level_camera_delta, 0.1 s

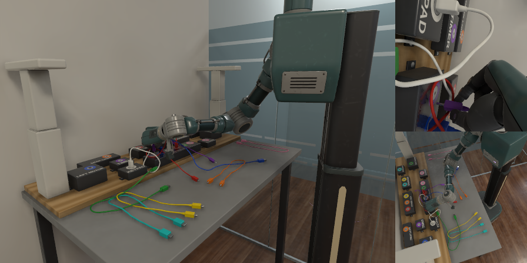R -194 303 996, -5 57 82, -100 -5 -3, 1, tips 14 35 125, 16 58 126, 6 45 63, -10 43 57, -22 42 51. Base. Camera 402, 0 23 97, 100 1 0

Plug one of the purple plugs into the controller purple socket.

R501499509500500500499t500510497i501490496m500500500r500500499l501499500 B500500500
